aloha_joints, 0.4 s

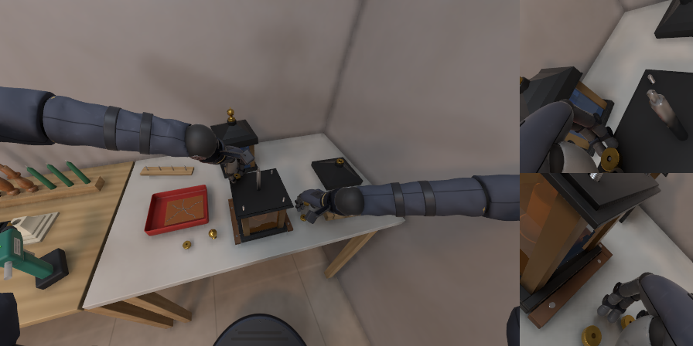R joints 95 52 -124 121 36 -41 70, 479 -162 40, 0 0 -100, 89 45 0, 37, tips 14 21 125, 23 72 126, 6 73 125, -10 41 65, -21 39 59. L joints 117 33 -122 115 66 -48 73, 530 77 182, 0 0 -100, -94 35 0, 20, tips 16 -29 124, 24 -63 125, 6 -63 125, -10 -41 59, -21 -40 54. Torso joints 696. Base. Head 0 45. Camera 132 1 590, 71 0 -70, 0 -100 0
[2.042, 0.583, -2.136, 1.999, 1.152, -0.843, 1.272, 0.21, 0.016, -0.029, 0.124, 0.024, -0.063, 0.125, 0.006, -0.063, 0.125, -0.010, -0.041, 0.059, -0.021, -0.040, 0.054, 1.650, 0.911, -2.167, 2.108, 0.625, -0.721, 1.219, 0.38, 0.014, 0.021, 0.125, 0.023, 0.072, 0.126, 0.006, 0.073, 0.125, -0.010, 0.041, 0.065, -0.021, 0.039, 0.059, 0.696, 0.000, 0.000, 0.000, 0.001, 0.782]

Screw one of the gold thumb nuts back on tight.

[1.974, 0.678, -2.090, 1.874, 1.632, -0.606, 0.280, 0.04, 0.015, -0.036, 0.123, 0.023, -0.059, 0.125, 0.006, -0.058, 0.124, -0.010, -0.042, 0.058, -0.021, -0.041, 0.053, 1.652, 0.911, -2.167, 2.109, 0.628, -0.723, 1.218, 0.38, 0.015, 0.021, 0.125, 0.023, 0.072, 0.126, 0.006, 0.073, 0.125, -0.010, 0.041, 0.066, -0.021, 0.040, 0.059, 0.695, 0.000, 0.000, 0.000, 0.002, 0.783]
